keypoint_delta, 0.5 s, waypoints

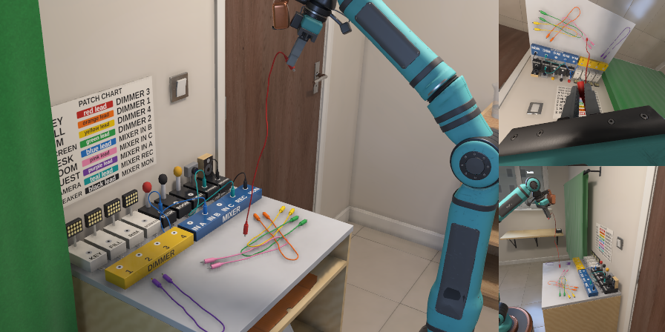R 115 375 1484, -40 91 2, -6 0 -100, 12. Camera 949, 1 41 91, 100 -2 0

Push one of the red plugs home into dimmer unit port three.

R498504477500500489501500512
